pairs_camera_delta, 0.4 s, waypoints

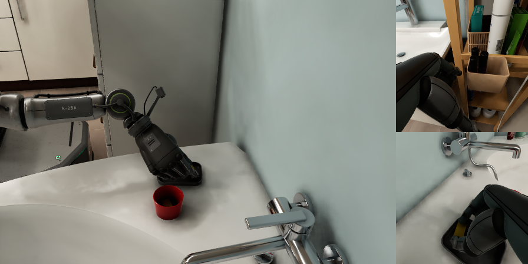R -20 96 950, 54 51 67, 38 56 -74, 16, tips 18 32 148, 18 79 150, 7 52 81, -11 48 73, -25 48 65. L -355 -961 1840, 32 54 78, 64 48 -60, 114, tips 18 13 147, 25 -124 148, 5 -124 149, -15 -125 145, -33 -123 122. Camera 670, 5 -81 -59

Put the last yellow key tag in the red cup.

R: position x=-22 y=-2 z=-68 rotation rx=+2.2 ry=+5.0 rz=-8.7 grip=-15 thumb thumb_x=+0 thumb_y=+7 thumb_z=-1 index index_x=+1 index_y=-7 index_z=-2 middle middle_x=+0 middle_y=+1 middle_z=-4 ring ring_x=+0 ring_y=+1 ring_z=-3 little little_x=+0 little_y=+1 little_z=-3 | L: position x=+0 y=+0 z=+0 rotation rx=+0.0 ry=+0.0 rz=+0.0
